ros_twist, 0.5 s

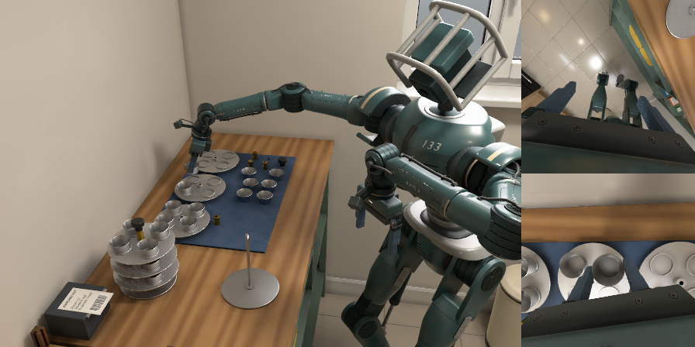R 505 -672 87, 29 -17 -94, -46 -89 2, 53. L 329 126 235, 0 0 -100, 0 -100 0, 110. Base. Camera 1014 917 1021, -38 -77 -51, -89 46 -4

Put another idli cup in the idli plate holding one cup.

right_twist: {linear: {x: 0.002, y: 0.001, z: -0.045}, angular: {x: 0.00, y: 0.00, z: 0.00}}
right_gripper: {position: 0.043}
left_twist: {linear: {x: 0.000, y: 0.000, z: 0.000}, angular: {x: 0.00, y: 0.00, z: 0.00}}
left_gripper: {position: 0.110}
cmd_vel: {linear: {x: 0.000, y: 0.000}, angular: {z: 0.000}}
